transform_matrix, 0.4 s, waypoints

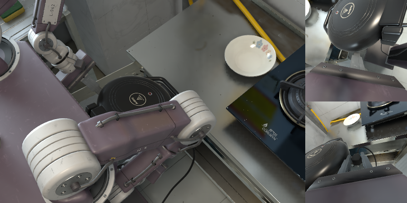R 310 -133 690, 75 24 -62, 17 -97 -17, 34. L 266 141 699, 25 -35 -90, -97 -9 -23, 0. Camera 81 -485 1729, 25 41 -88, 77 -63 -8
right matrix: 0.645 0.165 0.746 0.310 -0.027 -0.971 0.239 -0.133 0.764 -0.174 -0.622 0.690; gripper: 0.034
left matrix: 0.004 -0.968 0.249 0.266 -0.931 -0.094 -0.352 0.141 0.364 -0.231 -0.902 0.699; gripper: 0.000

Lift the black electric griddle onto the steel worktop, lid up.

right matrix: 0.620 0.220 0.754 0.335 -0.031 -0.952 0.304 -0.114 0.784 -0.212 -0.583 0.696; gripper: 0.025
left matrix: -0.014 -0.959 0.284 0.288 -0.920 -0.099 -0.378 0.137 0.391 -0.267 -0.881 0.705
